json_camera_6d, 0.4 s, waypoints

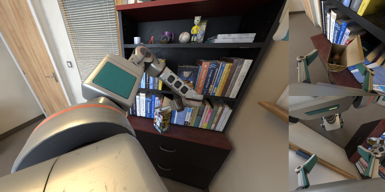R 232 -48 76, 0 90 44, -48 -39 78, 144. L 160 92 742, -39 29 87, 86 -22 45, 134. Camera 1403, 0 -90 -44
{"right": {"position": [0.232, -0.048, 0.076], "rotation": [-0.875, 0.213, -0.435, -0.484, -0.388, 0.784], "gripper": 0.144}, "left": {"position": [0.160, 0.092, 0.742], "rotation": [-0.327, -0.930, 0.167, 0.863, -0.222, 0.455], "gripper": 0.134}}

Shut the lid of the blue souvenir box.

{"right": {"position": [0.232, -0.048, 0.076], "rotation": [-0.875, 0.214, -0.434, -0.484, -0.388, 0.784], "gripper": 0.144}, "left": {"position": [0.111, 0.077, 0.723], "rotation": [-0.327, -0.930, 0.167, 0.861, -0.220, 0.459], "gripper": 0.134}}
